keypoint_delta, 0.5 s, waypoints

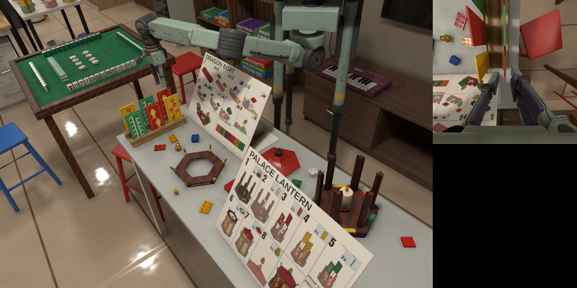R -315 691 1248, 0 100 0, -55 0 84, 23. Base. Camera 891, -7 65 76, 99 11 0

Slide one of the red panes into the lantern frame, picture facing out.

R498558499497500508505500494 B500500500
